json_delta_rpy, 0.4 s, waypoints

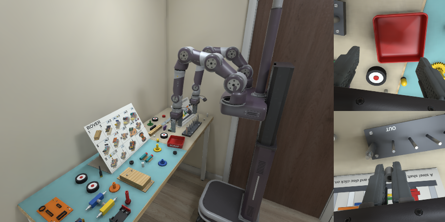R 399 -142 119, 0 -1 -100, 0 100 -1, 13. L 407 186 120, 0 -1 -100, 1 100 -1, 90. Base. Camera -64 1141 684, 46 -80 -38, -87 -49 -1

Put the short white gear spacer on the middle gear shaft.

{"right": {"position": {"x": -11.1, "y": 85.8, "z": -9.3}, "rotation": {"roll": 0.5, "pitch": 0.1, "yaw": 0.1}, "grip": 0.00}, "left": {"position": {"x": 13.5, "y": 128.8, "z": 0.3}, "rotation": {"roll": 0.5, "pitch": 0.0, "yaw": 0.1}}, "base": {"forward": 0.0, "left": 0.1, "turn_left": 0.0}}
